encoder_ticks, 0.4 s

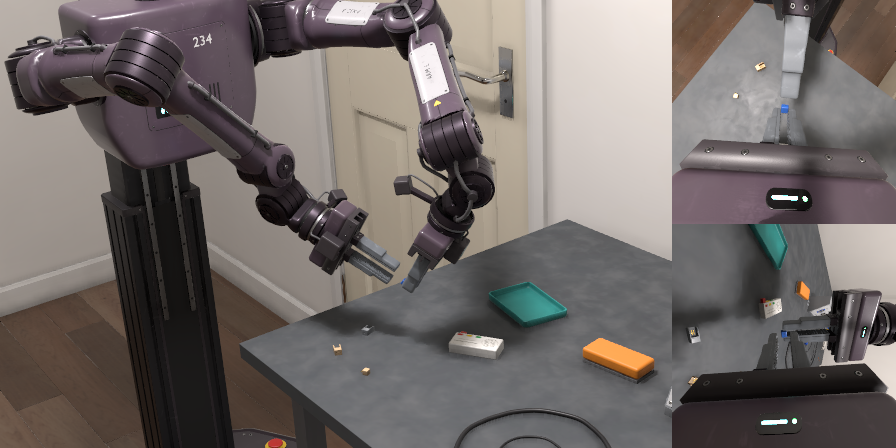R joints 104 -9 -133 106 -24 -55 -112, 474 150 130, 73 46 -50, 42 27 87, 17. L joints 97 21 -124 60 -77 49 156, 512 170 116, -42 -26 -87, -53 85 0, 9. Torso joints 733. Camera 1803 -746 906, -79 48 -40, 55 83 -8
3236,1950,533,3248,1776,1419,769,17,3147,2286,635,2725,1168,2603,3822,9,733

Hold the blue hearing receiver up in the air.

3203,1974,559,3226,1775,1436,725,17,3148,2286,635,2726,1168,2603,3822,7,732
